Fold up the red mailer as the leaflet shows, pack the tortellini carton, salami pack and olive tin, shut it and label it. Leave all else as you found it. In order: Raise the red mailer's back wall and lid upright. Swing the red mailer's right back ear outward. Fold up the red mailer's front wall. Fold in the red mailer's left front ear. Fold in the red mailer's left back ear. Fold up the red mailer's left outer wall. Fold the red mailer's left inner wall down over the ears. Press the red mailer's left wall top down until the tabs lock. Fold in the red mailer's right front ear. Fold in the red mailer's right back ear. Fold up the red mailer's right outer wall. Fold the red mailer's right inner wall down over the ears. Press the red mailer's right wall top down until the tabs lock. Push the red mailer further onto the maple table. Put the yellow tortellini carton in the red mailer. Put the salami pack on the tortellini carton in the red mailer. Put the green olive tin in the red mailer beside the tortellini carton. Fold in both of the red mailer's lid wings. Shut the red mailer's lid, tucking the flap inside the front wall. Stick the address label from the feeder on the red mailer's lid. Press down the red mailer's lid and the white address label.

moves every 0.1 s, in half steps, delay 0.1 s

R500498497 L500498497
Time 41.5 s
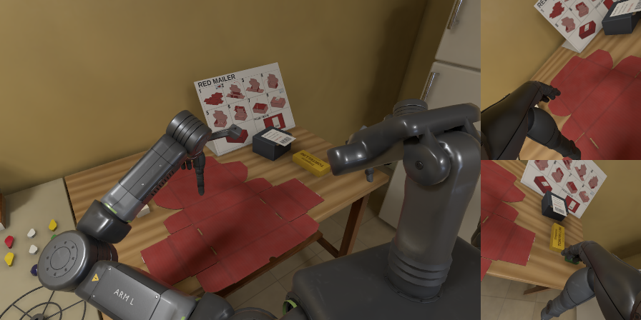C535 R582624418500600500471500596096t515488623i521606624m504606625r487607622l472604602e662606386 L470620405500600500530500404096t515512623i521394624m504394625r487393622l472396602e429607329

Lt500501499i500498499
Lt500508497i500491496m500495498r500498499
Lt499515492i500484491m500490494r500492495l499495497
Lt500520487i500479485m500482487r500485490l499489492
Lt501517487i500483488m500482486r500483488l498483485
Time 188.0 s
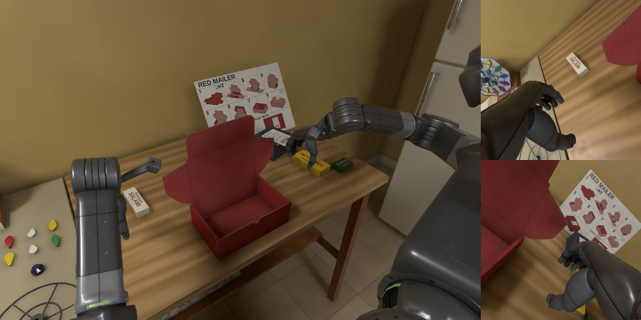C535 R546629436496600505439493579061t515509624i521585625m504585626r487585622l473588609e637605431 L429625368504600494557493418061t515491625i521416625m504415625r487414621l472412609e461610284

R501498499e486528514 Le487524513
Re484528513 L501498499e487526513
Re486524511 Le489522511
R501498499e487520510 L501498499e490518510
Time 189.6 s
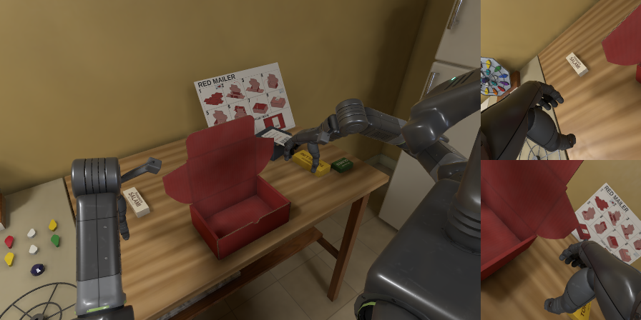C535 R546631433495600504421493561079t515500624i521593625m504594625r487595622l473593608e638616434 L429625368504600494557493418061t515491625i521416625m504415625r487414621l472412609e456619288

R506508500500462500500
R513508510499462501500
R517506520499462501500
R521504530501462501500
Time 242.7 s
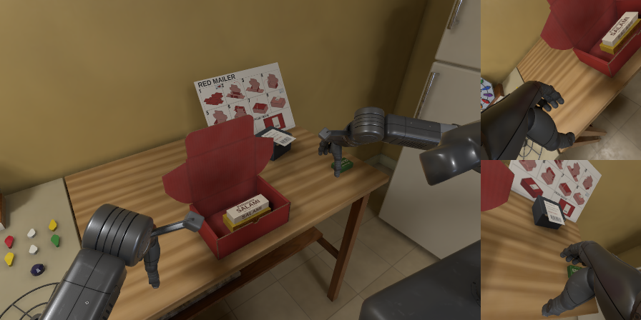C535 R570632437499600507490493599092t515493624i521601625m504600625r487601622l472600605e650597396 L455626340502600494530493405056t515489625i521418625m504418626r487417622l473415610e445598246

R521502535500536500500
R521504535500536500500
R524506536500538500500
R524504536501536501500
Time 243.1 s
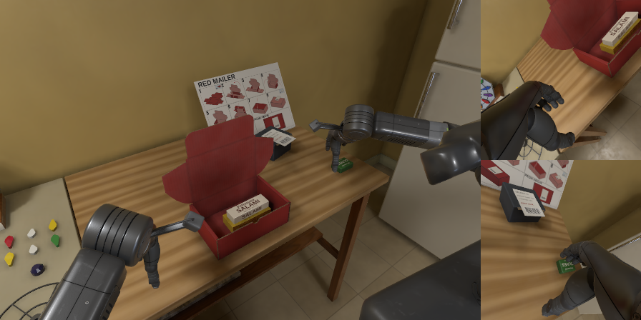C535 R574633445502600506517493598092t515493624i521601625m504600625r487601622l472600605e645597397 L455626340502600494530493405056t515489625i521418625m504418626r487417622l473415610e445598246

R522504537500536500500
R521504535500536500500
R524504536501538499500
R524504536501538499500
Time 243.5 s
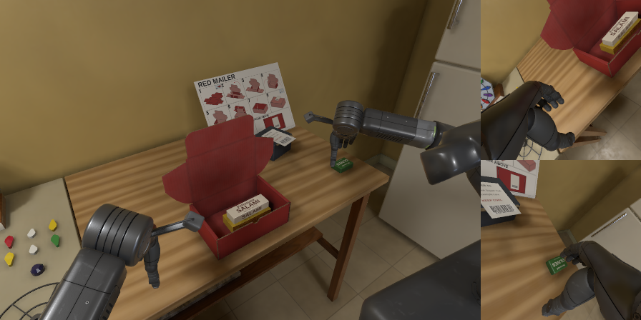C535 R579634453503600506543494590092t515493624i521600625m504600625r487601622l472600605e639598399 L455626340502600494530493405056t515489625i521418625m504418626r487417622l473415610e445598246

R522502534500536500500e469494505
R522502537500536500500e463492505
R522502537500536500500
R522504537501538501500
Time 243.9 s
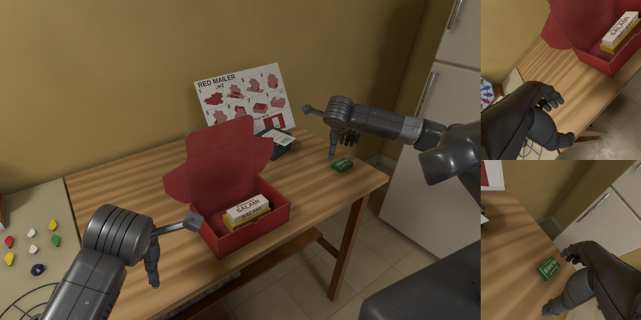C535 R583635461505600504566493575092t515493624i521601625m504600625r487601622l472600605e631597400 L455626340502600494530493405056t515489625i521418625m504418626r487417622l473415610e445598246

R524504536503538500500
R522504534501534499500
R514502520500520500500
hold
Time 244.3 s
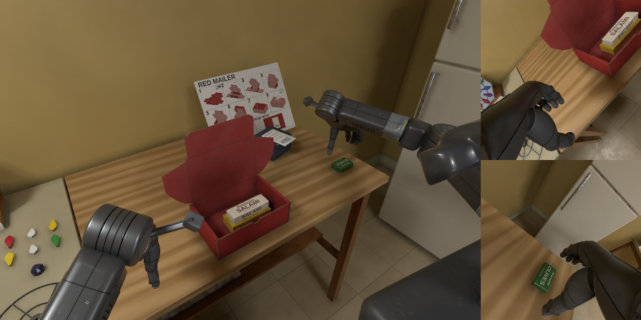C535 R588636468506600503583493555092t515493624i521601625m504600625r487601622l472600605e623597400 L455626340502600494530493405056t515489625i521418625m504418626r487417622l473415610e445598246

hold
hold
R516528507
R525556514
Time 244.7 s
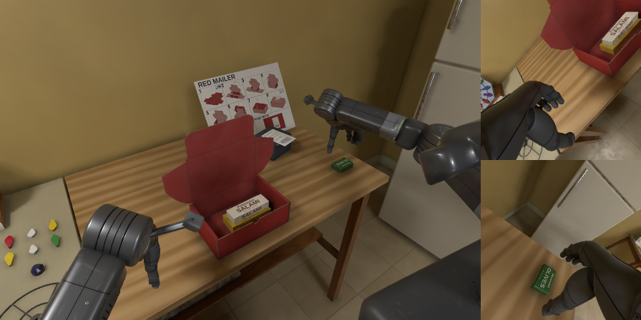C535 R588636468506600503584493555092t515493624i521601625m504600625r487601622l472600605e623597400 L455626340502600494530493405056t515489625i521418625m504418626r487417622l473415610e445598245

R528564514
R520554509
R513546504
R507542501e500514500
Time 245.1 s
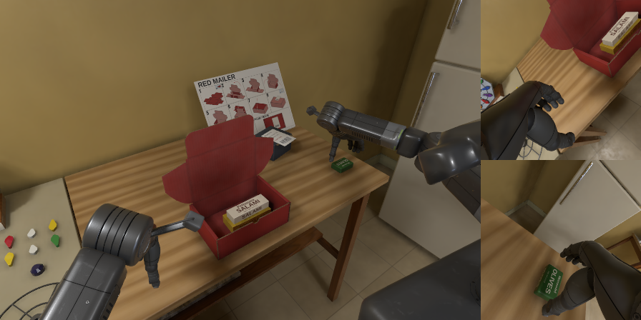C535 R592650471506600503583493555092t515493624i521601625m504600625r487601622l472600605e626605400 L455626340502600494530493405056t515489625i521418625m504418626r487417622l473415610e445598246

R503540500
R501538499
R501524499
hold
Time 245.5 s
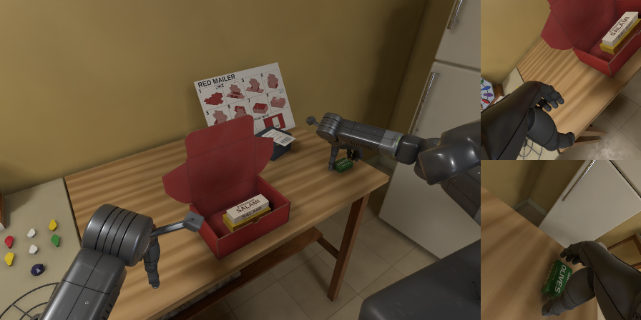C535 R593659471506600503583493555092t515493624i521600625m504600625r487601622l472600605e625608400 L455626340502600494530493405056t515489625i521418625m504418626r487417622l473415610e445598245

hold
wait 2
Rt500503500i500496500m500497500r500498500
Rt500505500i500494500m500495500r500496500l500499501
Ri500494500r500496500
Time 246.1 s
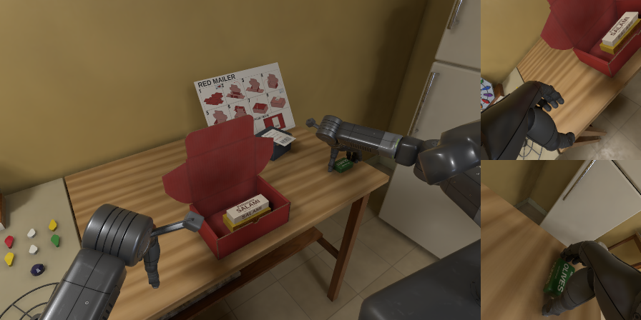C535 R593659471506600503583493555088t515495625i521598625m504598625r487600622l472600605e625608400 L455626340502600494530493405056t515489625i521418625m504418626r487417622l473415610e445598245

Rt500504500i500494500m500495500r500496500l500497501
Rt500504500i500494500m500495500r500496500l500495502
Rt500504500i500494500m500495500r500496500l500495502
Rt500504500i500494500m500495500r500496500l500494502
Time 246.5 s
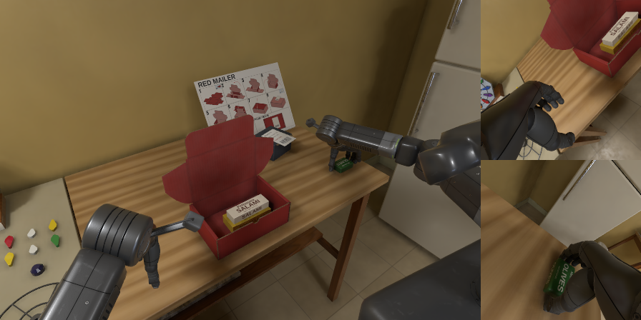C535 R593659471506600503583493555075t515501625i521590625m504592625r487594622l473593608e625608400 L455626340502600494530493405056t515489625i521418625m504418626r487417622l473415610e445598246

Rt500504500i500494500m500495500r500496500l500495501
Rt500504500i500494500m500495500r500496500
Rt500499500i500499500m500495500r500495500l499500499
Rm500495500r500495500l499502499
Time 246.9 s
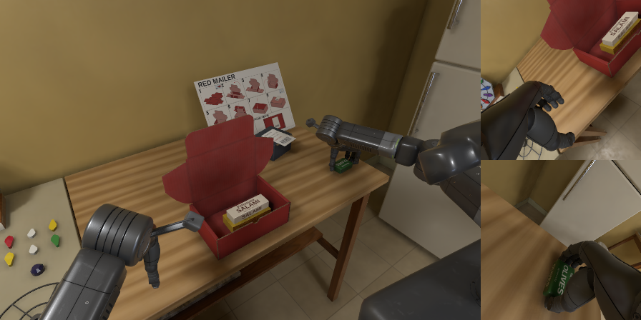C535 R593659471506600503583493555068t515503624i521585625m504586625r487589622l474583611e625608400 L455626340502600494530493405056t515489625i521418625m504418626r487417622l473415610e445598246

Rt500507500i500497500m500500499r500492500l499499498
Rt500516500i500493500m500499499
Rt501521500i500490500m500498500r500498500
Rm500496500
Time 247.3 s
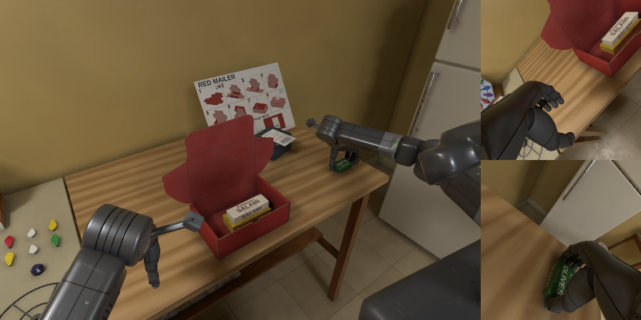C535 R593659471506600503583493555066t516504624i521584625m504585625r487585622l473581609e625608400 L455626340502600494530493405056t515489625i521418625m504418626r487417622l473415610e445598246

Rt500519499i499489499m500495500
Rt499518499
R503494500l500499500
R503486500
R501478499
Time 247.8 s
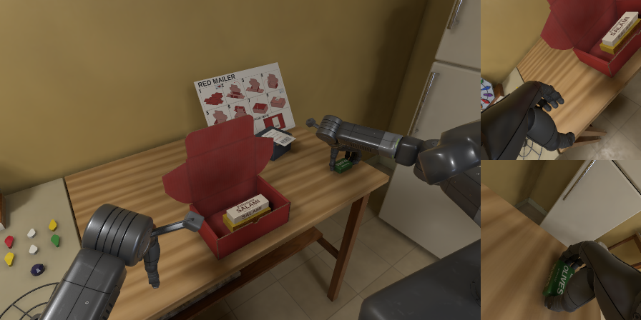C535 R593658471506600503583493555065t515505625i521584625m504585625r487586622l473581609e625607400 L455626340502600494530493405056t515489625i521418625m504418626r487417622l473415610e445598246

R501470499
R503462497
R504458499
R503470500
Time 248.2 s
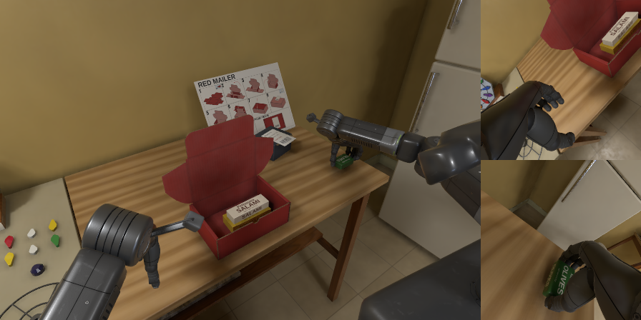C535 R593652471506600504583493555065t515505625i521584625m504585625r487586622l473581609e626604400 L455626340502600494530493405056t515489625i521418625m504418626r487417622l473415610e445598245

hold
hold
hold
R500480497
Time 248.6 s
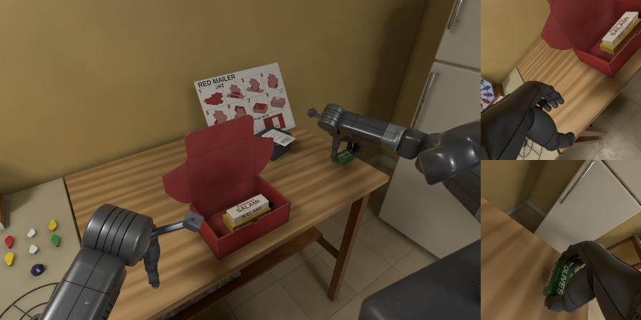C535 R593650471506600503583493555065t515505625i521584625m504585625r487586622l473581609e626604400 L455626340502600494530493405056t515489625i521418625m504418626r487417622l473415610e445598245

R497460494500498500500
R483440483500486500500
R469436469500474500500e521468499
R459448459500466500500e524474499
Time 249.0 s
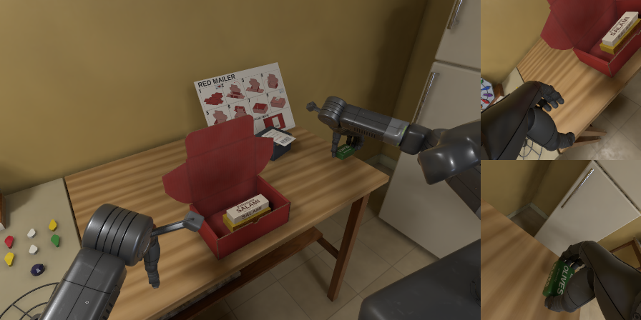C535 R589639468505600504578493563065t515505625i521584625m504585625r487586622l473581609e628599400 L455626340502600494530493405056t515489625i521418625m504418626r487417622l473415610e445598245

R455472454500464500500e521488499
R452484454500464500500e518496499
R452486454500462500500e516496499
R454486456499462501500e513496499
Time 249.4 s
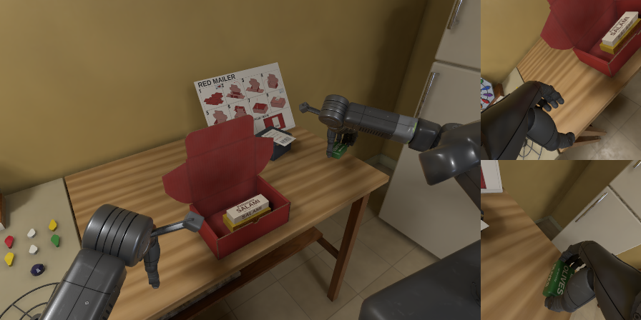C535 R578635459505600506557492582065t515505625i521584625m504585625r487586622l473581609e632597400 L455626340503600494530493405056t515489625i521418625m504418626r487417622l473415610e445598246

R454484456499462501500e507496499
R454486456500462500500e503496500
R452486454500462500500e503496500
R454488456499464501500e500496500
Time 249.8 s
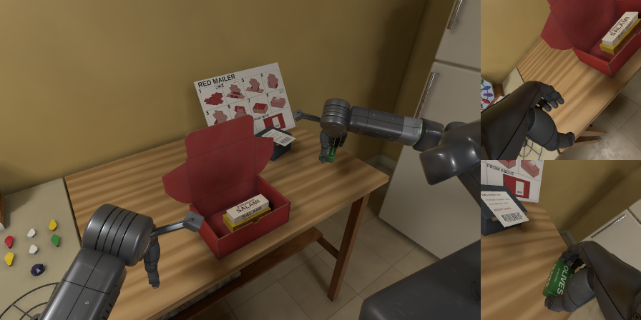C535 R567632449503600507532493594065t515505625i521584625m504585625r487586622l473581609e634596400 L455626340503600494530493405056t515489625i521418625m504418626r487417622l473415610e445598246

R452486454499462501500e497494500
R454486453500462500500
R452486454500462500500
R449484454499462501500t498519499i501489500
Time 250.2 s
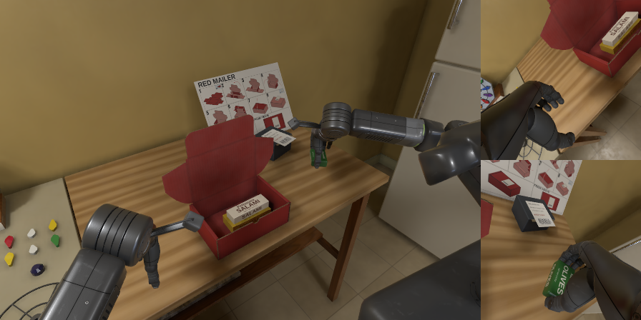C535 R556629440501600507504493600065t515505625i521584625m504585625r487586622l473581609e633595400 L455626340502600494530493405056t515489625i521418625m504418626r487417622l473415610e445598246

R448486453499462501500
R440488447499462501500
R431490444500466500500e465492501
R421492440501472501500e448492501
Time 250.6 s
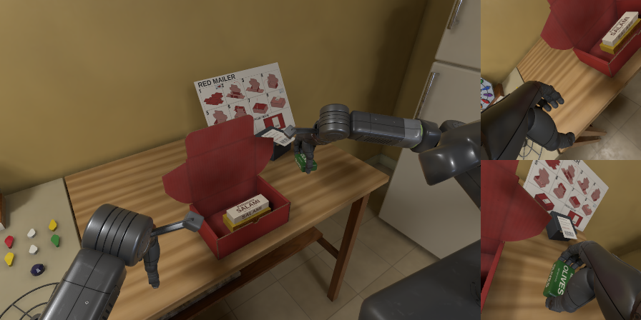C535 R543627429499600506477494597065t514505624i522584626m504585625r487586622l473581609e628595400 L455626340502600494530493405056t515489625i521418625m504418626r487417622l473415610e445598246

R414494439501478501500t501519499i499490499e434492498
R413498440499484501500e425496495
R414498441499486501500e421494491
R414500441500488500500e415496485
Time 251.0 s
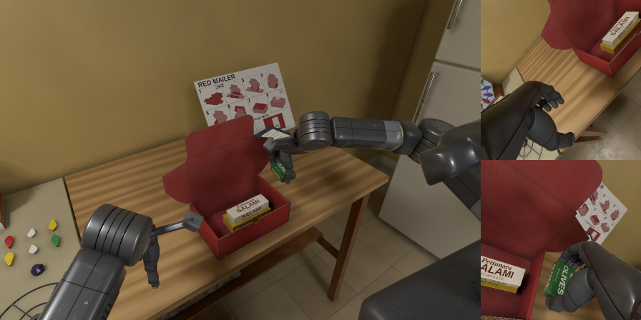C535 R524627416498600506464494593065t514505624i521584625m504585625r487586622l473581609e612593399 L455626340503600494530493405056t515489625i521418625m504418626r487417622l473415610e445598246

R411498441501488501500e412494480
R413500443501486501500e421496477
R411502441500486500500e418498471
R413498443500488500500e418498466
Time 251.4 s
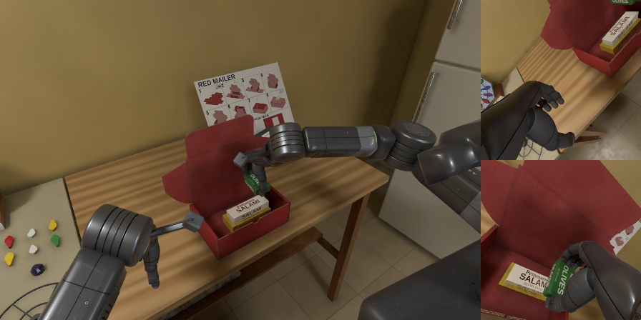C535 R504628404498600506455493589065t514505624i521584625m504585625r487586622l473581609e594592394 L455626340502600494530493405056t515489625i521418625m504418626r487417622l473415610e445598246

R411498441499486501500e417484458
R414498441500486503500e424474454
R420498444501488501500t502518499e425480450
R451500464
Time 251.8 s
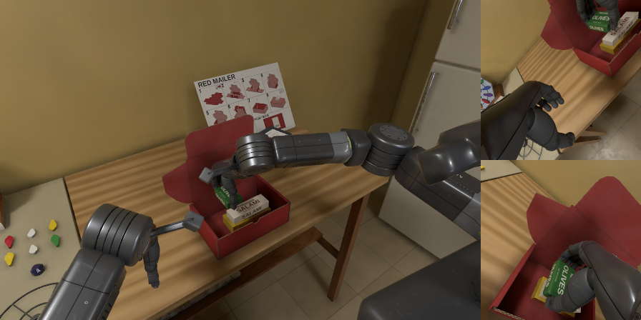C535 R485628392497600506447494584065t515505624i521584625m504585625r487586622l473581609e578589385 L455626340502600494530493405056t515489625i521418625m504418626r487417622l473415610e445598246

R483498489
R503496500500498503500
R507496501
hold
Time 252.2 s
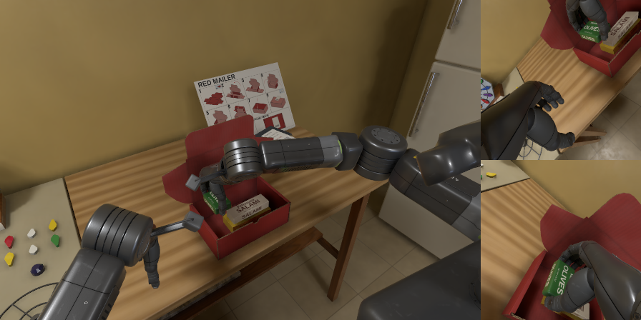C535 R482628391496600506446493584065t516505624i521585625m504585625r487586622l473581609e576589384 L456626340502600494530493405056t515489625i521418625m504418626r487417622l473415610e445598246

R501502499
R499536501
R497572503t499518499
R499588504
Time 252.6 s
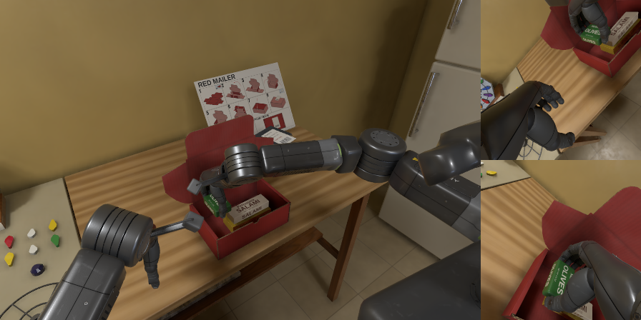C535 R482636391496600506446493584065t516505624i521585625m504585625r487586622l473581609e576594384 L455626339503600494530493405056t515489625i521418625m504418626r487417622l473415610e445598246

R499582504e496540499
R499566504
R501548501
R503536500
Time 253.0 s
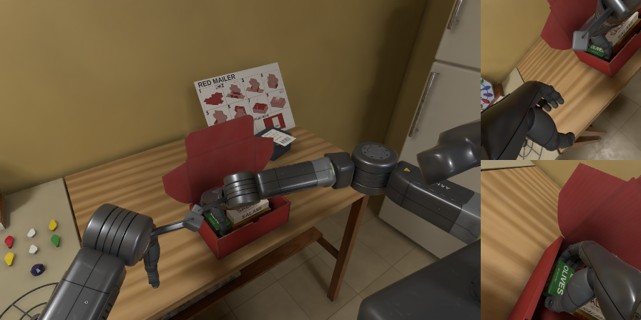C535 R481651392496600506445493584065t515505624i521584625m504585625r487586622l473581609e575601384 L455626340502600494530493405056t515489625i521418625m504418626r487417622l473415610e445598246

R503528500
R501524501
R503524500
Re496518496
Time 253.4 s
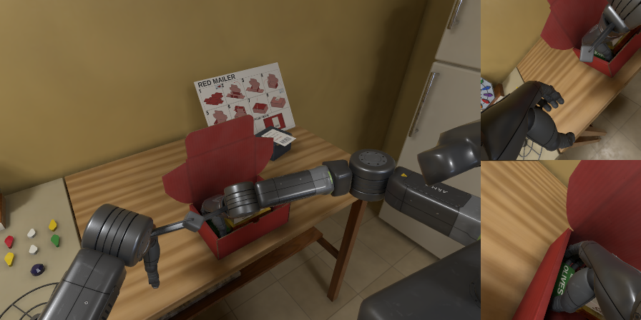C535 R481657392496600506445493584065t515505624i521584625m504585625r487586622l473581609e575604384 L455626340502600494530493405056t515489625i521418625m504418626r487417622l473415610e445598246

R501502499
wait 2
Rt500514500i500492500m500497500r500498500
Rt500505500i500497500m500499500r500499500
Rt500499500i500501500m500501500r500501500l500501500
Rt500499500i500501500m500501500r500502500l500502500
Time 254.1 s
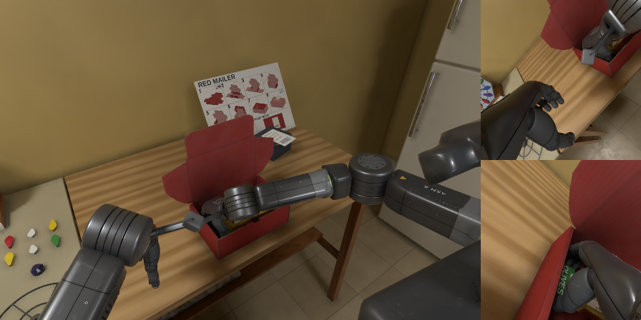C535 R481658392496600506445493584069t515502624i521586625m503586625r487587622l473582609e575607383 L455626340503600494530493405056t515489625i521418625m504418626r487417622l473415610e445598246

Rt500498500i500502500m500502500r500502500l500503500
R504498499t500498500i500502500m500503500r500503500l500503500
Rt500495500i500507500m500507500r500507500l500507500
Rt500493500i500510500m500510500r500510500l500511498
Rt500496500l500510497
Rl500507497
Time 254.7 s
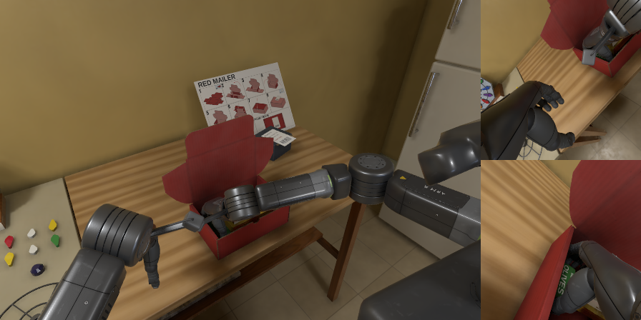C535 R481659392496600506445493584084t515496624i521595625m503595626r487596622l472592608e575607383 L455626340502600494530493405056t515489625i521418625m504418626r487417622l473415610e445598246

R503492500 L504498501
R503466500l500502499 L506498511
R504436499m501500500l500501500 L510496524
R510410496 L511496531500502500500
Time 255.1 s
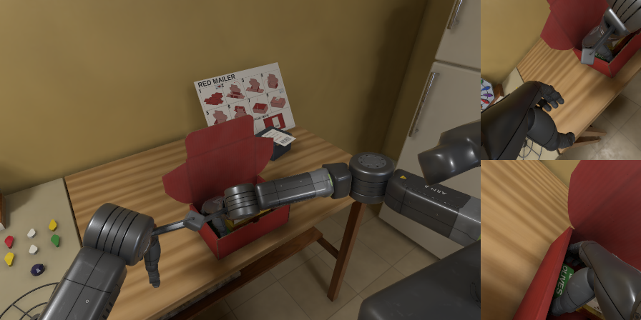C535 R481654392496600506445493584086t515496624i521597625m503597625r487598622l472598606e575604384 L456626341503600494530493405056t515489625i521418625m504418626r487417622l473415610e444596249

R521398499500498500500e513444510 L511498531
R547408510500490500500e542448529 L510498530
R573428526501482501500e576466546 L510496530500502500500
R593450537501476501500e603484553 L511496531
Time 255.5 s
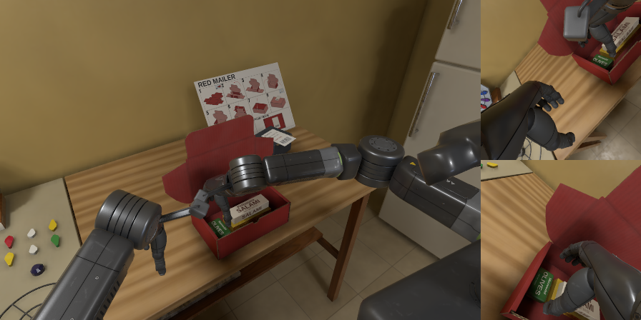C535 R487635393496600506441493581086t515496624i521597625m504597625r487598622l472598606e585594390 L457626348503600494529493405056t515489625i521418625m504418626r487417622l473415610e442594256

R599462543500474503500e611494547 L511496531
R600468545500472503500e619500540 L510498530501502501500
R600468545501472501500e616500529 L510498530
R599468543501472501500e614502519 L510498530
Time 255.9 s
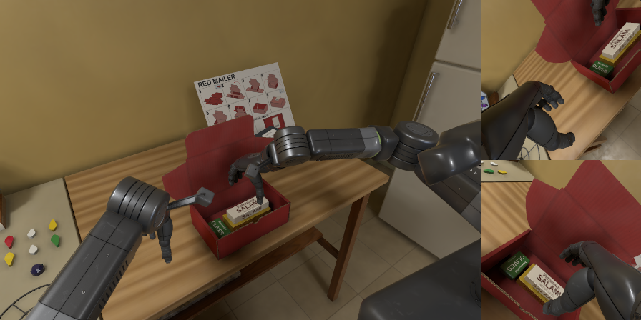C535 R508627403492600506427491568086t515496624i521597625m504597625r487598622l472598606e610593399 L459626355502600494528493404056t515489625i521418625m504418626r487417622l473415610e441592262

R600468545501474501500e614504511 L510496530500502500500
R602470546501474501500e609506502 L510498530
R599468546501474501500e603504494 L510496530
R599468546501472501500 L510496530
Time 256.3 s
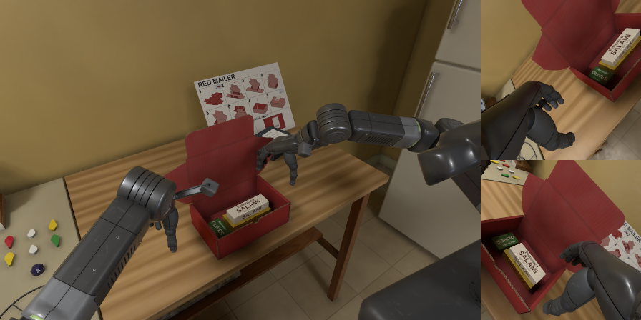C535 R529621412490599506415488552086t515496624i521597625m504597625r487598622l472598606e635594399 L461626362502600493527493404056t515489625i521418625m504418626r487417622l473415610e441590269

R600468545501472501500 L510498530501502501500
R600470545501472501500 L508498531
R593472543501474501500 L510496530
R559482526501484501500 L507496518500500500500
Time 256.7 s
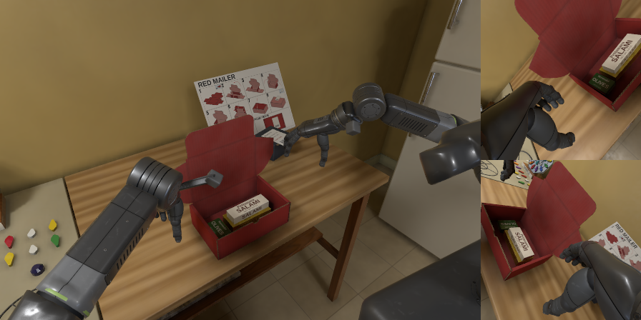C535 R550614422487599505407486533086t515496624i521597625m504597625r487598622l472598606e652596395 L462625369502600494526493404056t515489625i521418625m504418626r487417622l473415610e441589276

R523492509
hold
hold
hold
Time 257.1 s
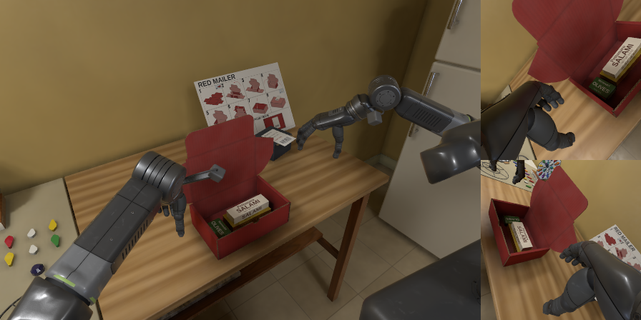C535 R555613424487599504405486529086t515496624i521597625m504597625r487598622l472598606e653597395 L463625370502600493526493404056t515489625i521418625m504418626r487417622l473415610e441589277

hold
R491492511489508506500t500506500i500494500m500495500r500495500l500496502 L489488508506498486500t500495500i500506500m500506500r500506500l500504500
R479488524479518510500t500512500i500489500m500489500r500490500l500491504 L474480520512494472500t500489500i500511500m500512500r500511500l500510500
R472486528476522513500t500512500i500488500m500488500r500489500l500489503 L466478525514492466500t500488500i500511500m500512500r500511500l500510500
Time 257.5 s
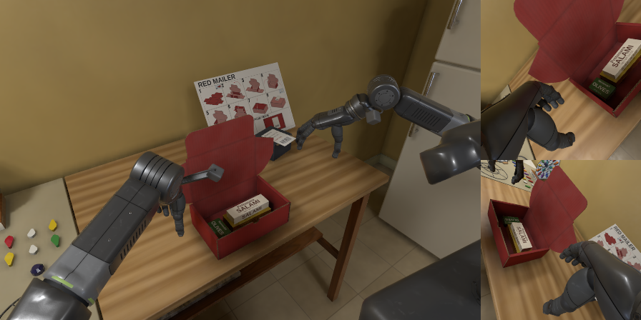C535 R553612426484599499407485534080t515499624i521593625m504595625r487595622l472596607e651597396 L462624372509600496527494404050t515486625i521421626m504421626r487420622l473418610e441590275

R472486528476522513500t500512500i500488500m500488500r500489500l500489502 L467478524516494465500t501491498i500504499m500502499r500506500
R474484528476522513500t500511500i500488500m500488500r500489500l500489500 L469476522516494465500t500500499i500502500m500502500l500499500
R476484527476522513500t500511500i500488500m500488500r500488500l500489500 L470476524516492465500t500499500i500501500m500501500r500501500l500502500
R477486525477522511500t500510500i500493500m500489500r500488500l500490500e477494506 L470478524514492466500t501486498i500509499m500506499r500501500
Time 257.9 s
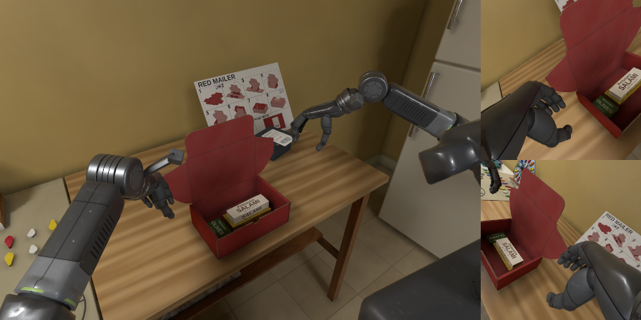C535 R546609432474595485415485551049t515514624i521577625m504579626r487580622l472580609e645597398 L455619378535593508530497405034t515477624i521429625m504428625r487429622l472425610e440592274

R476486527477522511500t500508500i500495500m500494500r500494500l500495500e475494505 L470478524514494466500t500501501i500501500m500501500l500500499
R476484530476522513500t500502500i500497500m500496500r500496500l500497500e476496504 L470480524514494466500t500497500i500503500m500502500l500501499
R476486527476522513500i500499500m500499500 L472480525514492466500t499506501i500497500m500499500l500501500
R476488527476522513500t501505499i500496499m500497499 L472480525514492466500i500498500
